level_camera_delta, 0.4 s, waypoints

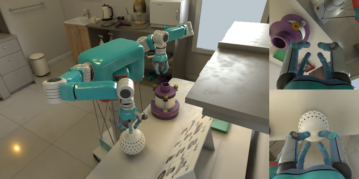R -61 620 629, 0 100 1, -99 0 -14, 32, tips 0 -23 123, 23 0 123, 0 22 123, -22 0 123. L 124 555 1038, 0 100 -1, -85 1 53, 31, tips 0 22 123, 23 0 123, 0 -22 123, -22 0 123. Base. Camera 783, -3 55 84, 100 6 0

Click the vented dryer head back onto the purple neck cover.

R500500500500500500501t500500500i499500500m500500500r500500500 L540513571500400501501t500500500i500500500m500500500r499500500 B500500500
